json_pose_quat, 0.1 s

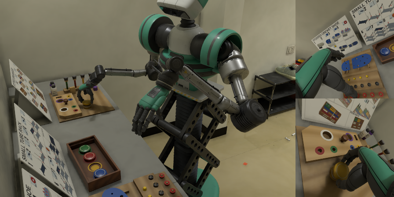R 311 -514 53, -2 -2 -100, 50 -87 0, 48, tips 14 11 124, 24 74 125, 6 74 125, -10 43 56, -22 42 51. L 456 229 314, 0 0 -100, -100 0 0, 96, tips 15 12 123, 21 -106 124, 4 -106 125, -13 -107 122, -28 -104 102. Base. Camera 995 864 844, -57 -68 -46, -76 65 -1
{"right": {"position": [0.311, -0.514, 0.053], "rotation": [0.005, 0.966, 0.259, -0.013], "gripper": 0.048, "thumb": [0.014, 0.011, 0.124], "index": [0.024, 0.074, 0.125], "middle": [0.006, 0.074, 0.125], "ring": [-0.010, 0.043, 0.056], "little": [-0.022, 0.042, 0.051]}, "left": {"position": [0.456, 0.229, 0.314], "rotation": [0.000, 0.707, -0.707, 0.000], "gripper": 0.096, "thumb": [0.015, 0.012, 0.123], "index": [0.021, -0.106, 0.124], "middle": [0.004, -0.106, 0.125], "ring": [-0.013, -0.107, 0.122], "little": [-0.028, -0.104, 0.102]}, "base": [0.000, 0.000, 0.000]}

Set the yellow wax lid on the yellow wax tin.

{"right": {"position": [0.311, -0.515, 0.040], "rotation": [0.007, 0.966, 0.259, -0.011], "gripper": 0.033, "thumb": [0.015, 0.024, 0.123], "index": [0.023, 0.068, 0.124], "middle": [0.006, 0.068, 0.124], "ring": [-0.010, 0.044, 0.056], "little": [-0.021, 0.042, 0.051]}}
